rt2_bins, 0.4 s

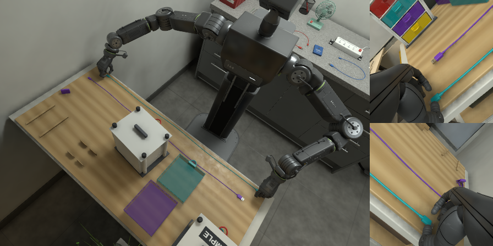R 381 -643 16, -1 0 -100, 100 -8 -1, 12, tips 14 22 91, 14 57 92, 5 37 63, -8 34 56, -17 32 50. L 471 350 17, 0 0 -100, -99 12 0, 12, tips 14 -22 90, 15 -57 92, 5 -36 63, -8 -34 56, -18 -33 51. Base. Camera 944 83 1010, -49 -18 -85, -54 83 14

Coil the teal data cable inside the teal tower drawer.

0 128 128 123 128 128 128 215 128 128 128 128 128 128 128 128 128 128 128 128 128 128 128 129 128 123 128 128 128 216 128 128 128 128 128 128 128 128 128 128 128 128 128 128 128 128 128 128
